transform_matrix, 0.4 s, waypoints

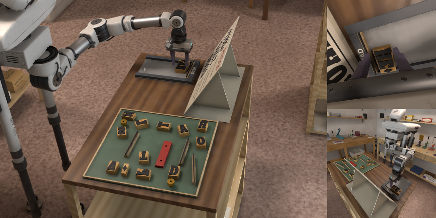R 685 408 61, 2 0 -100, -100 4 -2, 54. Base. Camera 1181 -1363 1226, -25 75 -61, 96 28 -5
matrix: -0.043 -0.999 0.017 0.685 -0.999 0.043 0.000 0.408 -0.001 -0.017 -1.000 0.061; gripper: 0.054
base: 0.000 0.000 0.000

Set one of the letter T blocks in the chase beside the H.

matrix: -0.254 -0.967 0.012 0.688 -0.967 0.254 0.001 0.306 -0.004 -0.011 -1.000 0.074; gripper: 0.062
